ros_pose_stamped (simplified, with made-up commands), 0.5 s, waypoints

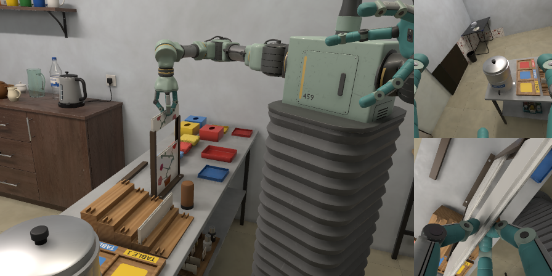R 232 -586 341, -2 -1 -100, -51 86 1, 3, tips 0 -12 145, 4 7 144, -5 7 143. L 422 210 657, 74 -61 -29, -59 -79 15, 142, tips 0 82 147, 71 -41 147, -71 -41 147. Base. Camera 956 450 694, -63 -69 -34, -75 66 4
right_pose: {position: {x: 0.2321, y: -0.5862, z: 0.3405}, orientation: {x: 0.265, y: -0.964, z: 0.001, w: 0.012}}
right_gripper: {position: 0.0035}
right_thumb: {thumb_x: 0.0000, thumb_y: -0.0123, thumb_z: 0.1450}
right_index: {index_x: 0.0040, index_y: 0.0070, index_z: 0.1436}
right_middle: {middle_x: -0.0054, middle_y: 0.0070, middle_z: 0.1425}
left_pose: {position: {x: 0.4216, y: 0.2097, z: 0.6567}, orientation: {x: 0.776, y: -0.210, z: 0.542, w: 0.245}}
left_gripper: {position: 0.1421}
left_thumb: {thumb_x: 0.0000, thumb_y: 0.0820, thumb_z: 0.1466}
left_index: {index_x: 0.0711, index_y: -0.0411, index_z: 0.1465}
left_middle: {middle_x: -0.0711, middle_y: -0.0411, middle_z: 0.1465}
base: {forward: 0.0000, left: 0.0000, turn_left: 0.000}

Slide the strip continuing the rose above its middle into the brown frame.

right_pose: {position: {x: 0.2299, y: -0.5872, z: 0.2910}, orientation: {x: 0.265, y: -0.964, z: -0.003, w: -0.001}}
right_gripper: {position: 0.0454}
right_thumb: {thumb_x: 0.0000, thumb_y: 0.0242, thumb_z: 0.1154}
right_index: {index_x: -0.0311, index_y: -0.0182, index_z: 0.1003}
right_middle: {middle_x: 0.0283, middle_y: -0.0164, middle_z: 0.1027}
left_pose: {position: {x: 0.4222, y: 0.2100, z: 0.6565}, orientation: {x: 0.776, y: -0.210, z: 0.542, w: 0.245}}
base: {forward: 0.0001, left: 0.0002, turn_left: 0.001}
